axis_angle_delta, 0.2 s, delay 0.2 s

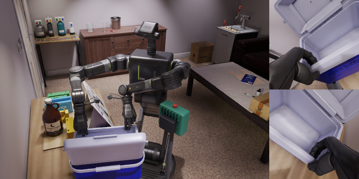R 548 -253 952, -27 -15 -95, 83 46 -30, 17, tips 15 26 125, 23 58 124, 7 57 124, -10 43 56, -22 42 51. L 429 -34 955, 8 4 -100, -87 -49 -9, 15, tips 15 -33 123, 24 -63 125, 7 -64 125, -10 -43 56, -22 -42 51. Base. Camera 1439 340 1817, -83 -27 -49, -31 95 0

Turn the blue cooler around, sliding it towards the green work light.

right position: 5.6 2.0 0.0; rotation: 0.00 -0.06 1.00 11.1; gripper: 0.2; thumb: 0.2 2.0 -0.6; index: 0.0 0.0 -0.1; middle: -0.1 -0.4 -0.2; ring: 0.0 0.0 0.0; little: 0.0 0.0 0.0
left position: 1.2 -0.8 -0.1; rotation: -0.01 0.02 1.00 10.7; gripper: 0.0; thumb: 0.3 -1.6 -0.5; index: -0.2 1.1 -0.4; middle: -0.1 1.2 -0.5; ring: 0.0 0.0 0.0; little: 0.0 0.0 0.0
